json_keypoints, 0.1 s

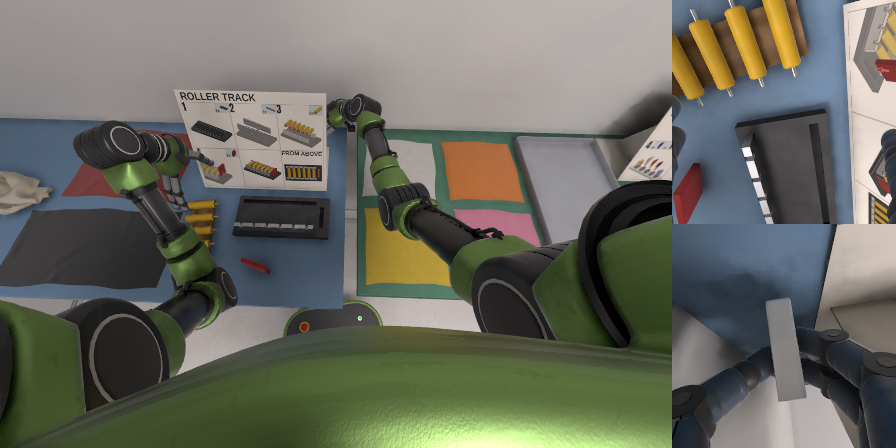R 778 -35 850, 11 73 -67, -98 20 5, 5, tips 0 -10 144, 12 12 146, -12 13 147. L 524 313 967, 0 0 -100, 90 -45 0, 126, tips 0 76 146, 12 -74 147, -12 -74 147. Base. Head -9 66. Camera 94 -8 1544, 40 -6 -91, -15 -99 0
{"right": {"points": [764.5, -122.6, 930.4, 790.6, -37.2, 849.2, 765.7, -32.1, 850.5], "thumb": [0.0, -10.0, 144.3], "index": [11.5, 11.9, 146.1], "middle": [-11.5, 13.0, 146.6]}, "left": {"points": [524.3, 312.9, 1086.7, 589.8, 280.0, 966.8, 459.0, 345.1, 966.5], "thumb": [0.0, 75.5, 145.7], "index": [11.5, -74.2, 146.8], "middle": [-11.5, -74.0, 147.0]}, "base": [0.0, 0.0, 0.000], "head": [-0.149, 1.149]}

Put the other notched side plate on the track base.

{"right": {"points": [762.7, -131.7, 934.4, 786.1, -45.3, 853.8, 766.5, -41.3, 854.9], "thumb": [0.0, 17.2, 127.6], "index": [11.5, -11.8, 134.1], "middle": [-11.5, -11.1, 134.4]}, "left": {"points": [524.0, 313.0, 1086.7, 589.7, 280.0, 967.0, 458.9, 345.1, 966.5], "index": [11.5, -74.1, 146.8], "middle": [-11.5, -73.9, 147.0]}}
